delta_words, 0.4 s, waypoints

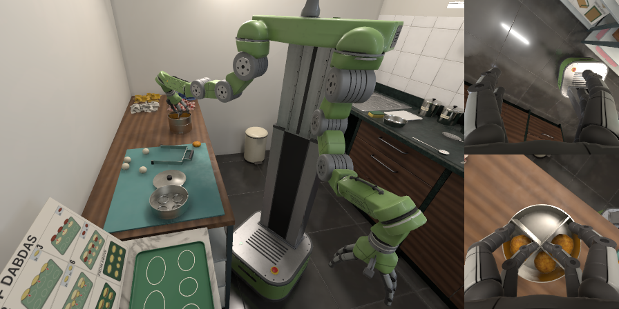R -325 579 1415, 25 91 32, 79 0 -61, 86, tips 19 -51 147, 18 51 147, -18 8 147, -18 -13 148. L 384 624 347, 0 100 0, -73 0 68, 126, tips 18 74 147, 18 -74 147, -18 -74 147, -18 74 147. Base. Camera 708, 2 54 84, 100 -3 0

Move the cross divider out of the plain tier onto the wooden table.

R left 9 up 57 near 24 tipaway 0t500500500m500483492r500514494 L right 0 tipaway 0 B500500500
